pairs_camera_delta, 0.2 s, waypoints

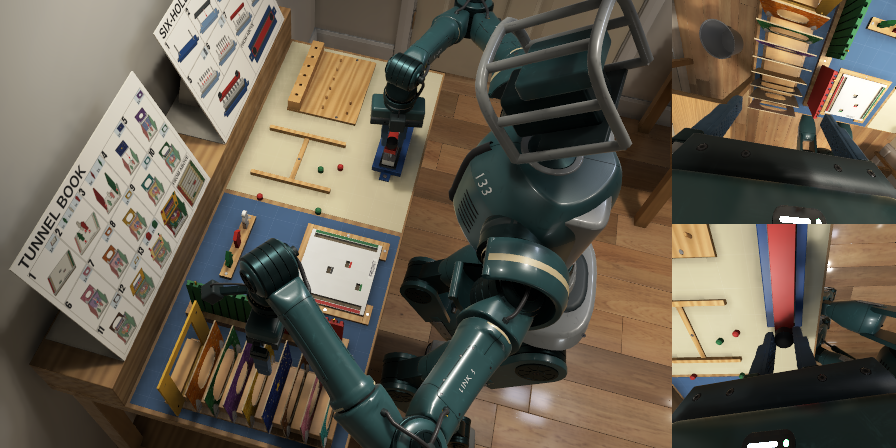R 126 -187 1513, -4 54 84, 100 8 0, 25. L -92 170 1055, -3 54 84, 26 -81 53, 110. Base. Camera 2067, 4 -54 -84

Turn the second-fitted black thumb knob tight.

R: position x=-1 y=+1 z=-1 rotation rx=-1.5 ry=+15.7 rz=+24.0 grip=-25 | L: position x=+0 y=+0 z=+0 | base forward=+0 left=+0 turn_left=+0.0
